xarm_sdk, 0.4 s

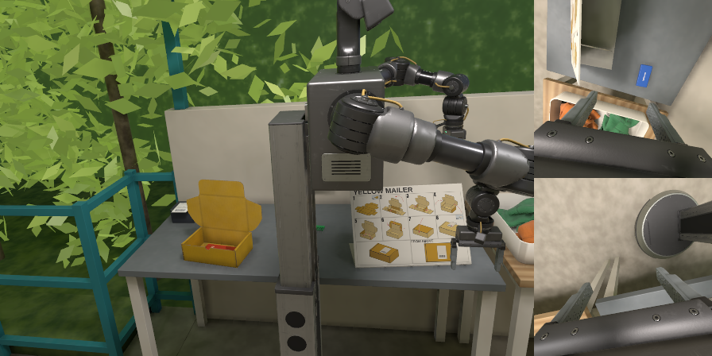R 408 13 943, 0 0 -100, -100 -1 0, 108. L 433 535 1117, 0 0 -100, -10 100 0, 84. Base. Camera 72 -1135 1624, -22 92 -33, 98 20 -8
right.set_servo_cartesian([408.4, 13.0, 942.9, 179.9, 0.0, -89.7])
right.set_gripper_position(836)
left.set_servo_cartesian([433.0, 534.8, 1116.5, -180.0, 0.3, -174.3])
left.set_gripper_position(648)
base.move(0.0, 0.0, 0.0)

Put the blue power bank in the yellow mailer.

right.set_servo_cartesian([409.6, 13.4, 942.2, 179.9, 0.0, -89.7])
left.set_servo_cartesian([430.9, 577.4, 1025.3, -180.0, 0.1, -174.2])
base.move(-0.1, 0.0, 0.0)
